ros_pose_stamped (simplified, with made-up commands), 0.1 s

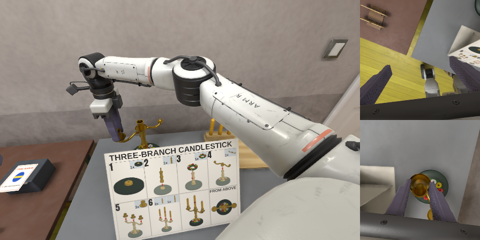R 625 -128 205, 0 0 -100, 82 -57 0, 39. L 470 170 384, 0 0 -100, 0 -100 0, 128. Base. Head -38 37. Camera 139 -53 594, 63 -49 -60, -61 -79 0
right_pose: {position: {x: 0.6251, y: -0.1276, z: 0.2050}, orientation: {x: 0.887, y: 0.462, z: -0.003, w: 0.000}}
right_gripper: {position: 0.0389}
left_pose: {position: {x: 0.4700, y: 0.1701, z: 0.3838}, orientation: {x: 1.000, y: 0.000, z: 0.000, w: 0.000}}
left_gripper: {position: 0.1280}
base: {forward: 0.0000, left: 0.0000, turn_left: 0.000}
head: {pan: -0.661, tilt: 0.644}

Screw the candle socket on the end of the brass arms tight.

right_pose: {position: {x: 0.6254, y: -0.1279, z: 0.2046}, orientation: {x: 0.758, y: 0.652, z: -0.003, w: 0.001}}
left_pose: {position: {x: 0.4700, y: 0.1701, z: 0.3837}, orientation: {x: 1.000, y: 0.000, z: 0.000, w: 0.000}}
base: {forward: 0.0001, left: 0.0000, turn_left: 0.000}
head: {pan: -0.658, tilt: 0.644}
